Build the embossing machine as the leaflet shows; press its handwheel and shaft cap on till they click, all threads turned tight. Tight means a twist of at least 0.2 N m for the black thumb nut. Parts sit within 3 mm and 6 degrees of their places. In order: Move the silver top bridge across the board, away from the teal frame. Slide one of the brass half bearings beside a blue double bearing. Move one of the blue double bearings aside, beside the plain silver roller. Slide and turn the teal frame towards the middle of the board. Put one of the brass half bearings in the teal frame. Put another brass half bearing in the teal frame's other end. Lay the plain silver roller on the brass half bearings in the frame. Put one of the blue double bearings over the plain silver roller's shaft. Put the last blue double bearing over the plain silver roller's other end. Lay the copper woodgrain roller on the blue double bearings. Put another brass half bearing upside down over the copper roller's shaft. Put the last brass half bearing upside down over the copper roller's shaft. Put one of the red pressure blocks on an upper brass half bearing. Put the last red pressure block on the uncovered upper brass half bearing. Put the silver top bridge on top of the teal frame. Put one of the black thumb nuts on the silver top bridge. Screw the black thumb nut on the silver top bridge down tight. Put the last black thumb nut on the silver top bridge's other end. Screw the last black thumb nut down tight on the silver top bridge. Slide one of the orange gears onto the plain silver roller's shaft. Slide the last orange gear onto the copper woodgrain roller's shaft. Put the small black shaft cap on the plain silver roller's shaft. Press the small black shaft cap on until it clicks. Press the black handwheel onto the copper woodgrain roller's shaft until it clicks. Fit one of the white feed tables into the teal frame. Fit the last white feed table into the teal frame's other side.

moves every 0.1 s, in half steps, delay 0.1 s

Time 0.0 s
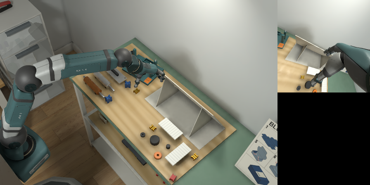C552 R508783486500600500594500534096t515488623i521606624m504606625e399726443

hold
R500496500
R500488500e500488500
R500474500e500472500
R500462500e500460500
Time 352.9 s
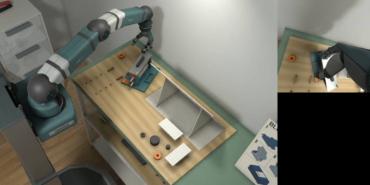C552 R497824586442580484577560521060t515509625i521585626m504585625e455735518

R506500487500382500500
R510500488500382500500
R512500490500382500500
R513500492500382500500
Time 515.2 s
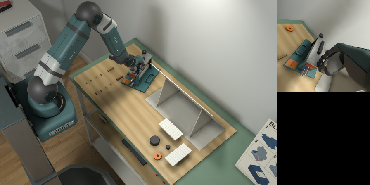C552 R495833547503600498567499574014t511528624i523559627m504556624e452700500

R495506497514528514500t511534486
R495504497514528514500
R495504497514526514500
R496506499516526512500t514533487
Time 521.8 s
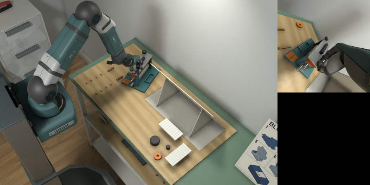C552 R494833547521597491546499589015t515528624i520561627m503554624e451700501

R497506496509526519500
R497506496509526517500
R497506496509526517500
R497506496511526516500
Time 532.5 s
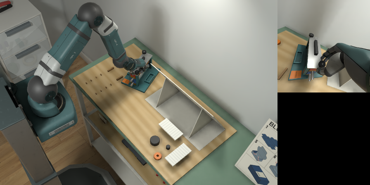C552 R494834547491598516586500551032t515523624i521570625m504570625e454700500

R498502502484470487500
R496500503486472486500
R496500503486472486500
R496500501486470486500
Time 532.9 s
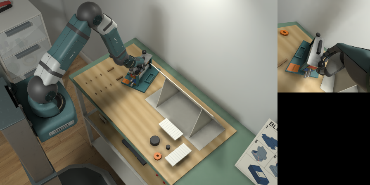C552 R494834547498600503573499568032t515523624i521570625m504570625e453700500

R498502500485470484500
R498502500487470484500
R496504501489472484500
R496504501489474484500
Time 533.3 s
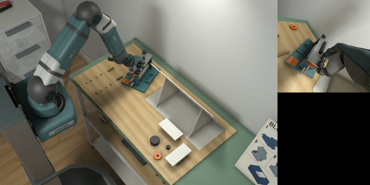C552 R494834547511599493557500582032t515523624i521570625m504570625e452700501

R496504501492482489500
hold
hold
Rt501504500i501495500m500496500
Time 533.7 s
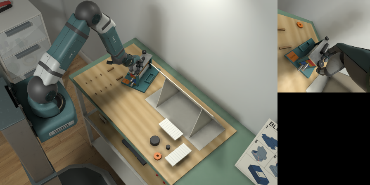C552 R494833547520598491546499589032t515523624i521570625m504570625e451700501

hold
Rt500504500i501495500m500496500
Rt500499500i500494499m500496500
Ri500494500m500496500
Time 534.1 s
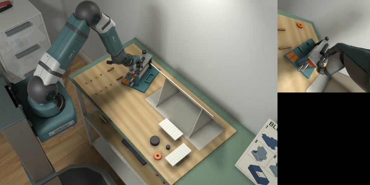C552 R494833547520598491546499589026t515526624i521567626m504566625e451700501

Rm500496500
Ri500495500m500496500
Ri500494499m500496500
Ri500493499m500496500
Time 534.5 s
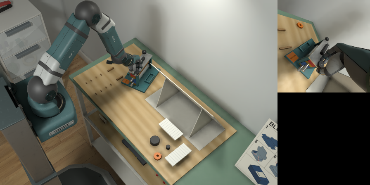C552 R494833548520598491545499589023t515524624i521562626m504561625e451700501

Rt501501500i500498499m500501500
Rt502514497i500492497m500498498
Rt503526492i499484493m500493496
Rt503533487i499478490m500489495
Rt503531488
Rt503531488
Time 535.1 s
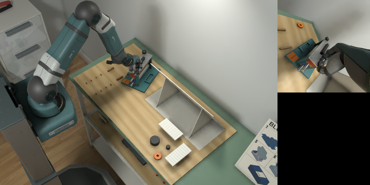C552 R494833547520598490545499589017t515527624i522559625m504559624e451700501

Ri494480491
hold
R499504496500502502500
R501504496503510508500
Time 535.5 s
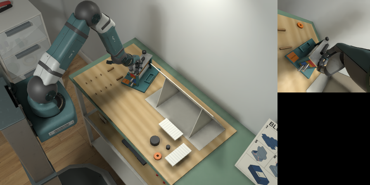C552 R493834548520598490546500589016t515528624i520559625m503559624e451700501

R503502495506520513500
R503502495509524515500
R503502495509524515500
R505502493511526514500
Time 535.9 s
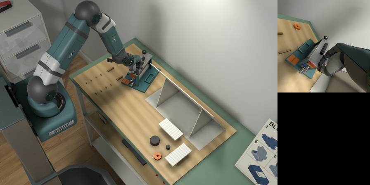C552 R493834548512599493555500584016t514528623i518559625m503559624e451700501

R505502493511526514500
R503502493511526514500
R505502493512526512500
R505502491512526512500
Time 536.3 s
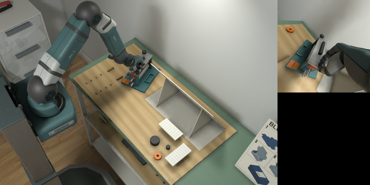C552 R493834548502600499568500574016t512528623i518558624m503560624e452700500

R505502491512526512500
R505502491514526514500i501481492m501487495
R504502489514526512500
R502502489514526512500
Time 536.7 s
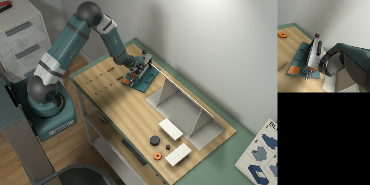C552 R493833548495600508579499561016t509529623i518557624m503561624e453700500

R502502489516528512500t512530489i502482492
R504502487516528512500
R504502487518528511500t515530488m502485494
R502502488518526511500
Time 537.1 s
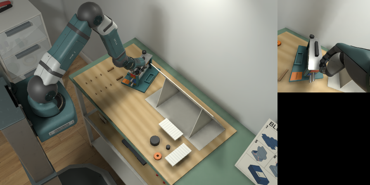C552 R494833548490597520588499547015t506529623i519556624m503562625e453700500

R502502488520526511500
R502502488522528509500t516530489i501484493
R500500488522526509500
R500502490515518506500t518530489m499482493
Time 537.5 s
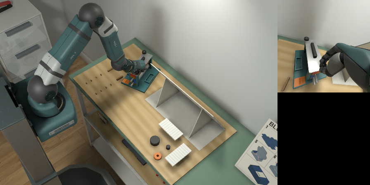C552 R494833548490593535595499531015t506529622i520555624m505563625e455701500

Rt517530488i498488494m499481491
R502504498i497491495
hold
R502504498t513523492i498493496m502486494
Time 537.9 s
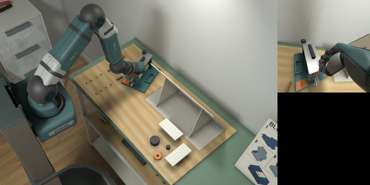C552 R494833547491590542597498525012t509530623i522551623m502563626e455702500

Rt502508498i500497499m501495498
R499504492t490488503i502502501m501502501
Rt489486502i501504501m500505500
Rt489485502i502506501m500506500
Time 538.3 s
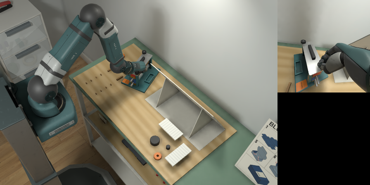C552 R494833548491590542597499524003t521539621i521551623m502563625e455702500

Rt489481503i501514502m501508500
Rt493484502i501515502m501505500
Rt500495501i500516502m501502500
Rt504502501i498510501
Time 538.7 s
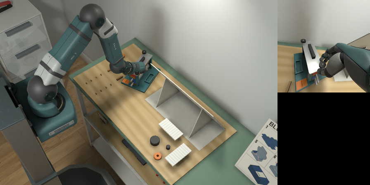C552 R494833547490590542597499524032t510520624i523563624m503571625e455702500

Rt504504500i498503500
Rt503503500i499499500
hold
Rt501501500
Rm501500500
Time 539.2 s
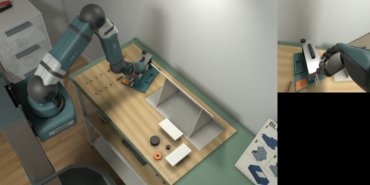C552 R494833547490590542597499524033t515523624i521570625m504571625e455702500

hold
R500498500
R500492500
R500484500
R500478500
R500474500
